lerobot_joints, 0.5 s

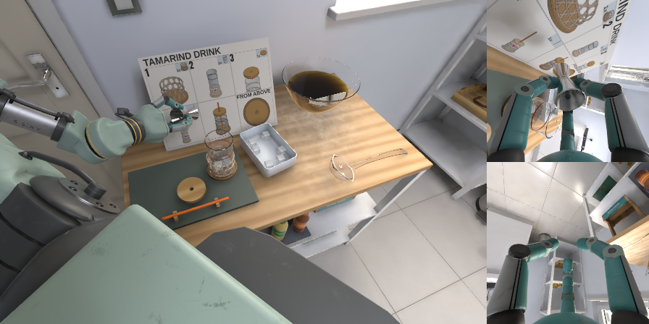R joints 72 72 -71 131 95 -100 35, 449 -346 200, 42 -4 -91, 54 82 21, 34, tips 0 -25 146, 21 12 147, -22 13 147. L joints 18 104 -69 135 -25 -54 -9, 398 473 191, 91 7 -40, 32 49 81, 25, tips 0 20 147, 19 -11 146, -17 -10 146. Torso joints 403. Base. Head 35 52. Camera 85 43 631, 50 35 -79, 57 -82 0
{"right_j1.pos": 71.7, "right_j2.pos": 72.4, "right_j3.pos": -71.1, "right_j4.pos": 131.3, "right_j5.pos": 95.3, "right_j6.pos": -100.2, "right_j7.pos": 35.0, "right_grip.pos": 24, "right_thumb_x.pos": 0.0, "right_thumb_y.pos": -24.9, "right_thumb_z.pos": 146.5, "right_index_x.pos": 21.2, "right_index_y.pos": 12.2, "right_index_z.pos": 146.8, "right_middle_x.pos": -21.7, "right_middle_y.pos": 12.5, "right_middle_z.pos": 146.5, "left_j1.pos": 18.3, "left_j2.pos": 104.3, "left_j3.pos": -68.9, "left_j4.pos": 135.1, "left_j5.pos": -24.9, "left_j6.pos": -53.6, "left_j7.pos": -9.5, "left_grip.pos": 18, "left_thumb_x.pos": 0.0, "left_thumb_y.pos": 19.8, "left_thumb_z.pos": 146.5, "left_index_x.pos": 19.3, "left_index_y.pos": -11.3, "left_index_z.pos": 146.4, "left_middle_x.pos": -17.0, "left_middle_y.pos": -10.1, "left_middle_z.pos": 146.1, "t1.pos": 403.5, "forward.pos": 0.0, "left.pos": 0.0, "turn_left.pos": 0.0, "pan.pos": 34.9, "tilt.pos": 52.3}

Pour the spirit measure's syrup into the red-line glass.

{"right_j1.pos": 71.5, "right_j2.pos": 72.3, "right_j3.pos": -71.2, "right_j4.pos": 131.3, "right_j5.pos": 94.9, "right_j6.pos": -100.0, "right_j7.pos": 34.9, "right_grip.pos": 24, "right_thumb_x.pos": 0.0, "right_thumb_y.pos": -25.4, "right_thumb_z.pos": 146.7, "right_index_x.pos": 21.6, "right_index_y.pos": 12.3, "right_index_z.pos": 146.9, "right_middle_x.pos": -21.4, "right_middle_y.pos": 12.3, "right_middle_z.pos": 146.9, "left_j1.pos": 17.7, "left_j2.pos": 111.3, "left_j3.pos": -66.3, "left_j4.pos": 132.7, "left_j5.pos": -1.2, "left_j6.pos": -44.8, "left_j7.pos": -7.6, "left_grip.pos": 7, "left_thumb_x.pos": 0.0, "left_thumb_y.pos": 12.1, "left_thumb_z.pos": 143.2, "left_index_x.pos": 8.2, "left_index_y.pos": -4.6, "left_index_z.pos": 141.1, "left_middle_x.pos": -6.5, "left_middle_y.pos": -4.3, "left_middle_z.pos": 141.2, "t1.pos": 405.2, "forward.pos": 0.0, "left.pos": 0.0, "turn_left.pos": 0.0, "pan.pos": 34.9, "tilt.pos": 52.2}
